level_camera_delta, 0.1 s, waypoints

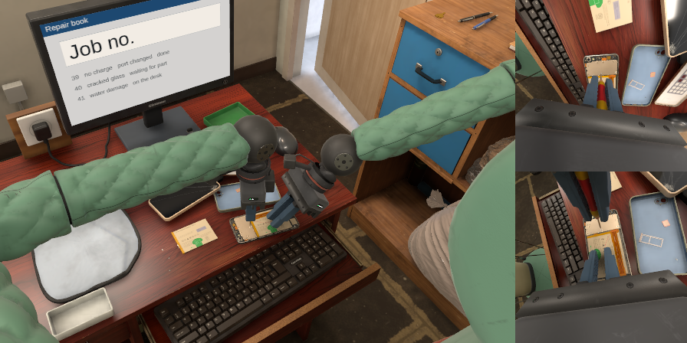R 70 803 646, -63 74 -24, -36 0 93, 13. L 15 764 633, 0 100 0, -6 0 100, 13. Base. Camera 824, 3 71 70, 100 -4 0

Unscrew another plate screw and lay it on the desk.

R500505500500499499501 L501500499500533500487 B500500500
